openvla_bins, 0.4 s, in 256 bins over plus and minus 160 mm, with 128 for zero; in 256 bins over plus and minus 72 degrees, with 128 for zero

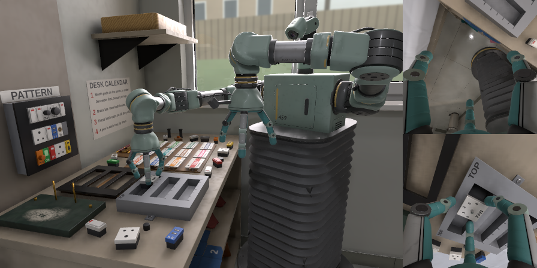R -177 138 858, 3 97 25, 96 4 -27, 62, tips 0 -38 146, 34 20 146, -35 20 146. L 120 25 706, 3 97 24, -70 -15 69, 142, tips 0 82 147, 71 -41 147, -71 -41 147. Base. Camera 398, -3 -97 -24

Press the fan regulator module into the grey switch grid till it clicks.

128 117 125 128 128 128 82 128 136 128 122 124 128 134 124 128 128 128 128 128 128 128 255 128 128 128 128 128 128 128 128 128 128 128 128
